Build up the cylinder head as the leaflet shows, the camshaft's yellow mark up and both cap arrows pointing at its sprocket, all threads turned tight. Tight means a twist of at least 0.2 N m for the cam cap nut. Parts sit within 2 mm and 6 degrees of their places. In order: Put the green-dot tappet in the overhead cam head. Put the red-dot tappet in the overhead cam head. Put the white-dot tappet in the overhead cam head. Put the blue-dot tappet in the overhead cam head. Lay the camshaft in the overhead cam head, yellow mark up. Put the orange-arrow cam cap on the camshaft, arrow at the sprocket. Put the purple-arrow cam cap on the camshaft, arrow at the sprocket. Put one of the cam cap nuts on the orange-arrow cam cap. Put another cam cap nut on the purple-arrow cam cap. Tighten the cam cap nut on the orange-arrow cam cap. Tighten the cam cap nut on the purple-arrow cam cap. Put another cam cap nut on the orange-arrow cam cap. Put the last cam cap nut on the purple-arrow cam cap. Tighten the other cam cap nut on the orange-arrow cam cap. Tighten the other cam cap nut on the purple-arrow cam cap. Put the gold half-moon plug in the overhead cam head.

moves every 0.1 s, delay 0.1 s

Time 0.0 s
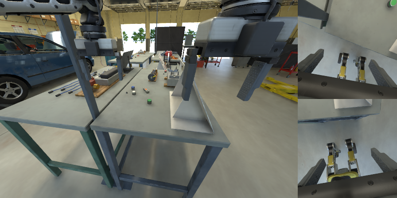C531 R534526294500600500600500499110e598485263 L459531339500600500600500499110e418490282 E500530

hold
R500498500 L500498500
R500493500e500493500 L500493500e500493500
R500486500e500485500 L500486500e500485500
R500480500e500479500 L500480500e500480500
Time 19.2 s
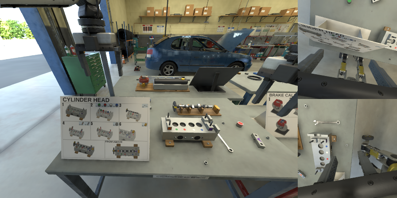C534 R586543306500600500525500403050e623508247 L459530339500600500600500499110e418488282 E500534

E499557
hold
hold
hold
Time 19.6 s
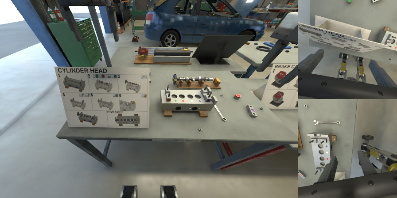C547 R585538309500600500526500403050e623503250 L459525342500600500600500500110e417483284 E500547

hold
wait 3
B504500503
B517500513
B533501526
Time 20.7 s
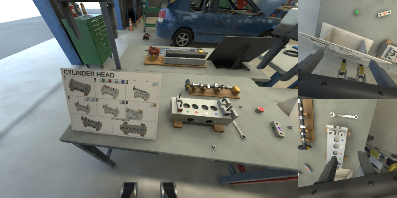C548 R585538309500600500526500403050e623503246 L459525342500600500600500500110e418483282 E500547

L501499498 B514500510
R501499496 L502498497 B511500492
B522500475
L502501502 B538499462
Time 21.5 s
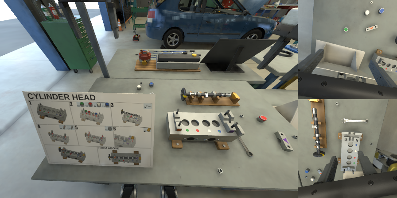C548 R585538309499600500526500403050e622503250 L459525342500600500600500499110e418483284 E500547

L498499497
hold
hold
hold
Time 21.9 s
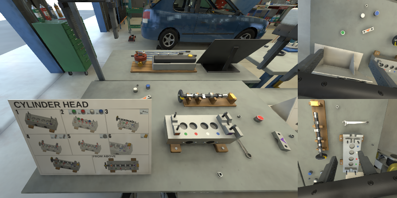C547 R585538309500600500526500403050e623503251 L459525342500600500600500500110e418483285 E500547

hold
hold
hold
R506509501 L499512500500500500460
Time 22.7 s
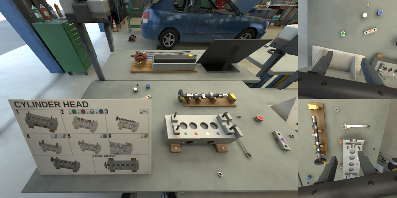C547 R594550310499600500526500403050e626512247 L457542342500600500600500500049e412489286 E500547

R534548503e508532488 L493563502e488521507
R533547503 L492564502e490523508
R532544503 L492564502e493524509
R525534502 L493563502e493529511
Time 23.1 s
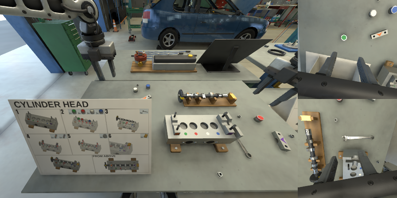C547 R606568311499600500526500403050e629521243 L454566343500600500600500500050e409496288 E500547

R517524501 L493563502e493534511
R509512501 L493562502e496535511
L492560502e499531509
L494548502e500526507
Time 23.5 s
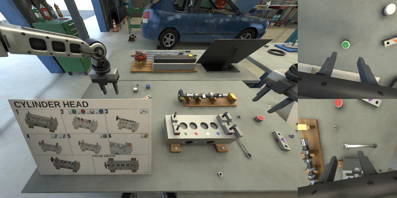C547 R613577311499600500526500403050e629525241 L451593344500600500600500500050e407509293 E500547

L496533501e498524504
L498517500e497515501
Le498506500
hold
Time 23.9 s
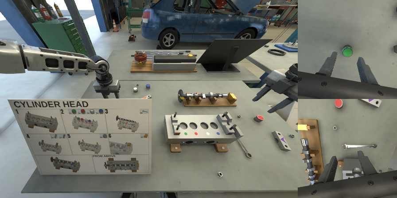C547 R613576311500600500526500403050e629525241 L450605344500600500600500499050e406519295 E500547

hold
L500507500500499500500
L500514500
L501517500
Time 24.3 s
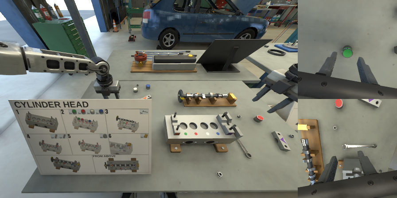C547 R613577311500600500526500403050e629525241 L450607344500600500600500500050e406520296 E500547

L501515500
L500513500
L499511500
L500507500
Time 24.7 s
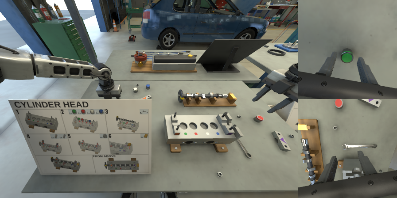C547 R613577311500600500526500403050e629525241 L450613344500600500600500500050e407524297 E500547

hold
hold
L500500500500500500460
L500500500500500500460
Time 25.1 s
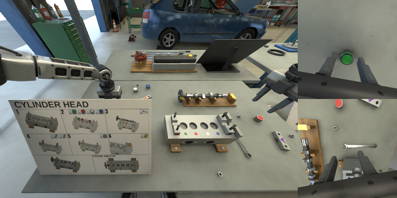C547 R613577311500600500526500403050e629525241 L450614344500600500600500500048e408525297 E500547

L500500500500500500460
L500500500500500500490
L500498500500500500490
L500491500500500500490
L500483500
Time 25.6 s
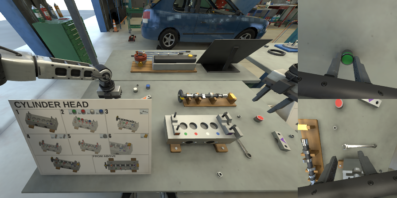C547 R613577311500600500526500403050e629525241 L450614344500600500600500500029e407524297 E500547

L500479500
L500481500
L500488500
hold
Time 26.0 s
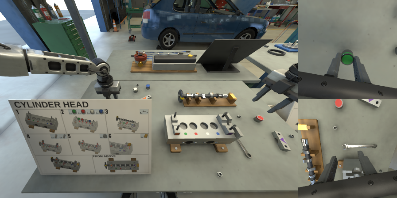C547 R613577311500600500526500403050e629525241 L450607344500600500600500501029e406521296 E500547

hold
L500500500
R501501500 L501499499
R508506502 L507493496500497500500
R517514504 L516486493500493500500
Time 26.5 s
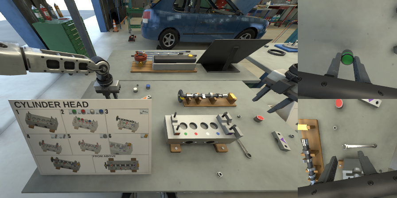C547 R613577311500600500526500403050e629525241 L450605344500600500600500500029e406520295 E500547

R528523507e500506503 L528476487500488500500e504494502
R538530510 L537469482500485500500e514477503
R543534511500500499500 L542464480500482500500e520467503
R545534512 L545462479500481500500
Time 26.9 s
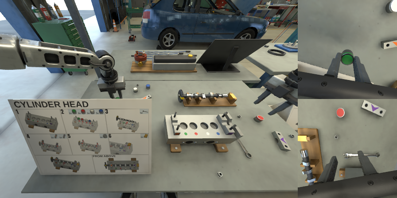C547 R626587315499600499526500403050e629526244 L463594338500600500598500519029e412511296 E500547

R544535511e497503520 L545464478499481500500
R541533511 L545465478499481500500
R533526509 L547465478500480499500
R523517507 L548467477500479499500e533476500
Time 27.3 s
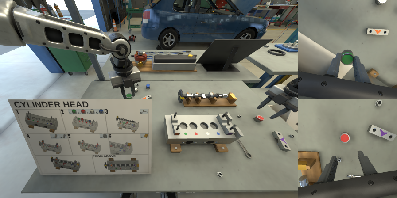C547 R644602319500600499526499403050e627527253 L482579328500600500589500546029e422501297 E500547

R512509504 L549474475500479500500e539477499
L552481475500478500500e543482499
R501500500 L554490474500477500500e546487499
L555497474500476499500e549492498
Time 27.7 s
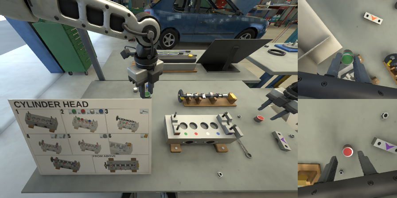C547 R649605320500600500526500403050e626528256 L504568318500600500570500572029e441492297 E500547

L555505473500476499500e551496496
L555511474500477499500e552501494
L551518476500478500500e551507493
L545524478500480500500e547511492
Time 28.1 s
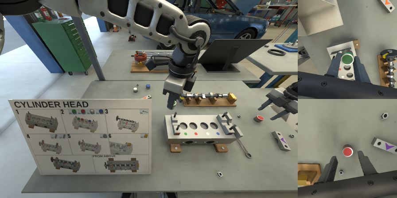C547 R649605320500600500526500403050e626528256 L524571308500600500545500589029e458492295 E500547

L529530486500487499500
L513534494500494499500e516520504
L503532499e504524510
L500526500e500523510
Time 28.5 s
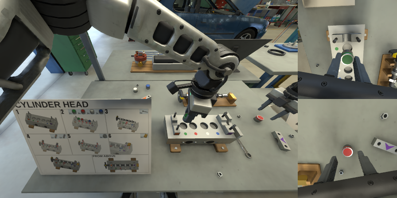C547 R649605320500600500526500403050e626528256 L538585301499600500525500597029e473501295 E500547

L500515501e499514506
hold
hold
hold
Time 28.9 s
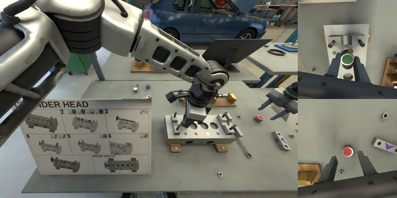C547 R649605320500600500526500403050e626528256 L538590301500600500526500597029e472505297 E500547

R500508500 L499505500
R499515499 L499510499e498509504
R499517499 L500510499e498513505
R500515500 L500508500e498511504
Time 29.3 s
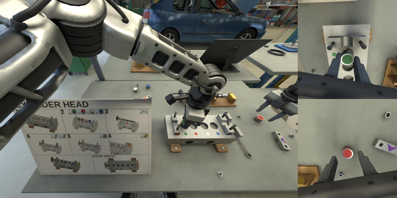C547 R648609320500600500526500403050e626528256 L538593301500600500526500597029e472507297 E500547

R500513500 L500510500e500510503
R500511500 L500512500e499512504
R500507500 L500509500
hold
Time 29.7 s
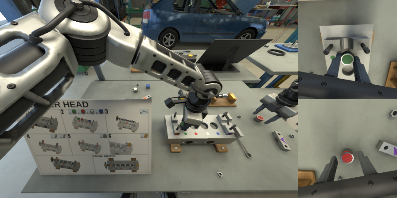C547 R648614320500600500526500403050e625530258 L538597301500600500526500597029e472512299 E500547

L500500500
R500500500500500500460
R500500500500500500460
R500500500500500500461
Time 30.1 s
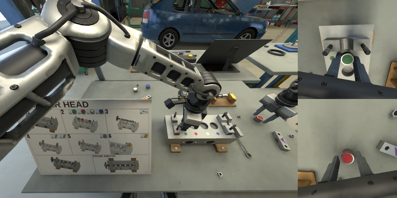C547 R648615320500600500526500403030e625530259 L538597301500600500526500597029e472512299 E500547

hold
R500498500
R500491500
R500484500
R500480500
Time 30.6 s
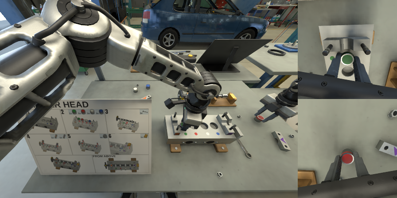C547 R648613320500600500526500403030e625530258 L538597301500600500526500597029e472512299 E500547

R500480500
R500487500
hold
hold
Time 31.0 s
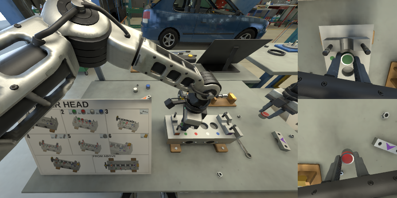C547 R648606320500600500526500403030e626528255 L538597301500600500526500597029e472512299 E500547

hold
L500500500500500500510
hold
hold
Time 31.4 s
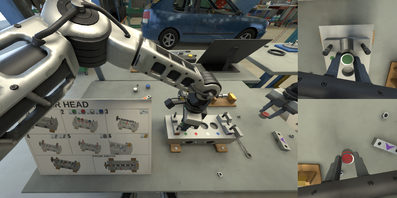C547 R649606320500600500526500403030e626528255 L538597301500600500526500597040e472512299 E500547

hold
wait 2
R490495498 L500489500
R478489496 L500475501
R464481493 L495460506501497499500
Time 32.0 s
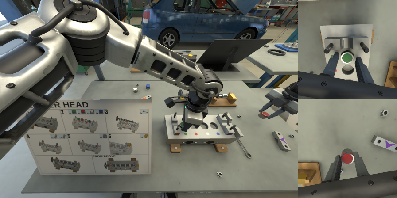C548 R646604320500600500526500403030e626528254 L538594301500600500526500597039e472512299 E500547

R454476491 L489455513502492499510
R449473490 L477468529504483499500
R447473489 L467487543505475498500
R446473489 L462502551505472497500
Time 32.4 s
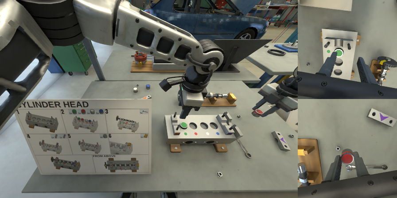C547 R624593316501600501526500403030e629527244 L529579313502600506503494600049e460501299 E500547

R446473490 L462509551505472496500
R447473490 L463515549506472495500
R446473490 L463518548506472495500
R445474489e497488512 L463520548505473495500e480508504
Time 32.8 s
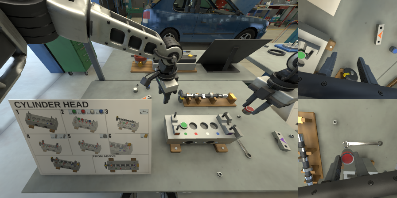C547 R601581311501600501526500403030e629526245 L513585334504599514461488592049e448503302 E500547

R444478489e495485517 L463520549505473494500e482510504
R443487489e493485523 L463520549505473493500
R441498489e490486529 L463520548505473493500
R442510489e487486532 L464520548505474492500e481524505
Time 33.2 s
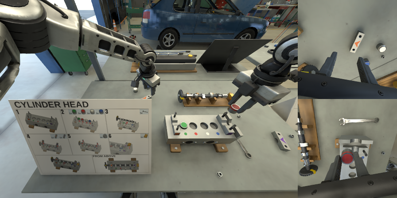C547 R577575307501600500526500403030e626520254 L497593355506597523428489568049e441509304 E500547

R444520489e483488536 L464520548505474491500e481530506
R446525489e480491540 L464519547505475491500
R449525490e477494541 L467517543504477492500
R463523493 L475513533503482493500
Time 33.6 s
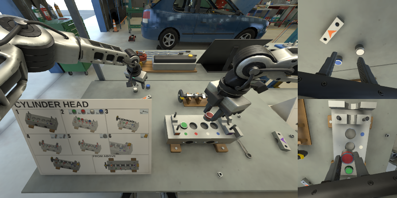C547 R557583303501600500526500403030e620516266 L484601372508595531409495540049e436519305 E500547

R478520495 L484509522502488495500
R490513498 L493504511
R497505499500500501500 L499501503501499499500
L501499500501500500500
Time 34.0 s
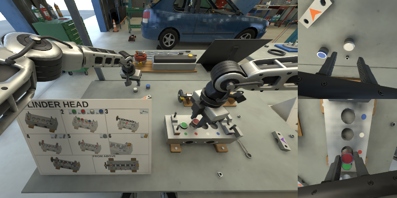C547 R548590301500600500526500403030e613516277 L478604380510594534403500526049e435526306 E500547

hold
hold
hold
L500500500
R500502501 L500504500
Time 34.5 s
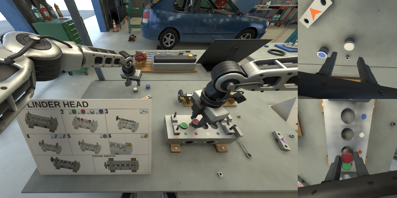C547 R548590301500600500526500403030e614516276 L478604380509593535403500526049e436525306 E500547

R500507501 L500511500
R500510501 L499516500
R500509500 L499516500
R500509500 L499514500
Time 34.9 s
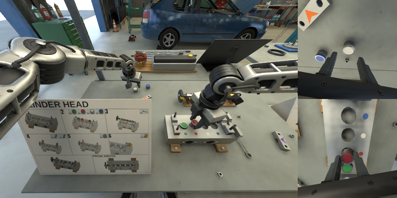C547 R548593301500600500526500403030e613518277 L477609380509593534403500526049e436529306 E500547

R500512500 L500513500
R500512500 L500510500
hold
hold
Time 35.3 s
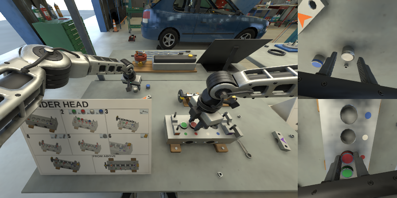C547 R548597301500600500526500403030e613520278 L477613381509593534403500526049e437532306 E500547

R500500500 L500500500500500500460
L500500500500500500460
L500500500500500500467
hold
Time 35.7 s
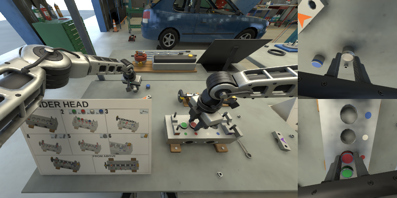C547 R548597301500600500526500403030e613520278 L477613381509593535403500526029e437532306 E500547

L500499500
L500492500
L500483500
L500479500
L500480500
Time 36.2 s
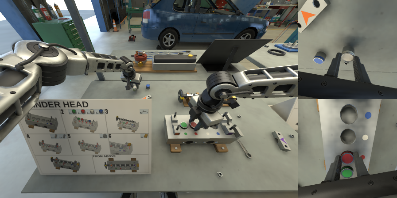C547 R548597301500600500526500403030e613520278 L478608380509593535403500526029e436528306 E500547

L500487500
hold
hold
hold
R500500500500500500510
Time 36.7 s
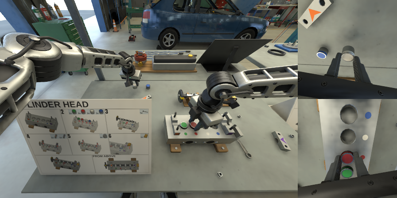C547 R548597301500600500526500403030e613520278 L477605380509593535403500526029e435526306 E500547

hold
hold
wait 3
R503490500 L508498493500503500500
R508480501500500500511 L517495484499506500500
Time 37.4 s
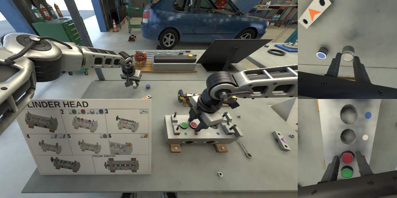C547 R548597301500600500526500403040e613520278 L477605380509593535403500526029e435526306 E500547

R523474504 L529491473499510501500
R539473506 L539490464498513501500
R549473508e525500456 L545489459498516501500
R552476508e521503457 L545488458498516501500
